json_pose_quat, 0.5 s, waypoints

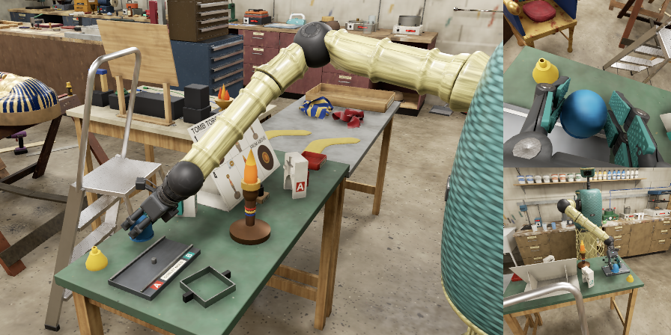R 930 -14 99, 69 0 -72, 0 -100 0, 59. Camera 219 790 733, 39 -83 -41, -90 -43 1
{"arm": {"position": [0.930, -0.014, 0.099], "rotation": [0.000, 0.928, -0.002, 0.372], "gripper": 0.059}}

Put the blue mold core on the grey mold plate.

{"arm": {"position": [0.863, 0.023, 0.083], "rotation": [0.001, 0.929, -0.003, 0.370], "gripper": 0.047}}
